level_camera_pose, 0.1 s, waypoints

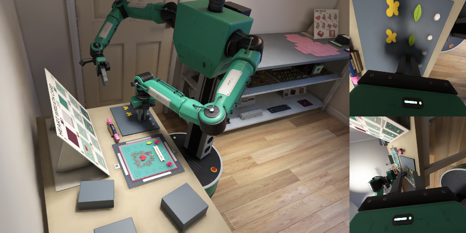R -269 722 1145, 39 44 -81, -18 90 40, 31. L -55 793 972, 0 100 0, 90 0 44, 13. Base. Camera 1666, 9 62 78, 99 -14 0
R433680536539544419482590540031 L486698493500600500590500544013 B500500500

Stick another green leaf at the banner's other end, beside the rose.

R433680536538544419481590539031 L486696493500600500589500545010
